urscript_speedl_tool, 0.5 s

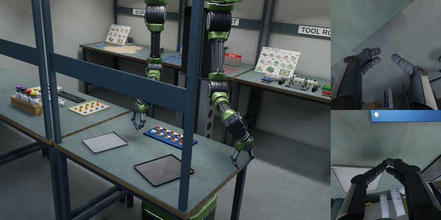R -133 821 1768, -3 94 -33, 83 -16 -53, 0, tips 0 -8 145, 12 8 147, -12 8 147. L 406 815 1359, 0 100 0, 98 0 20, 24, tips 0 21 145, 12 -20 147, -12 -20 146. Base. Camera 1727, 2 37 93, 100 -4 0

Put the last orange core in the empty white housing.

speedl(in_tool([0.118, 0.063, -0.013, -0.45, 0.34, -1.84]), a=5) # right
rq_move(255) # right
set_thumb([0.000, 0.000, 0.000]) # right
set_index([0.000, 0.000, 0.000]) # right
set_middle([0.000, 0.000, 0.000]) # right
speedl(in_tool([0.000, 0.000, 0.000, 0.00, 0.00, 0.00]), a=5) # left
rq_move(207) # left
set_thumb([0.000, 0.000, 0.000]) # left
set_index([0.000, 0.000, 0.000]) # left
set_middle([0.000, 0.000, 0.000]) # left
set_base([0.000, 0.000, 0.000])
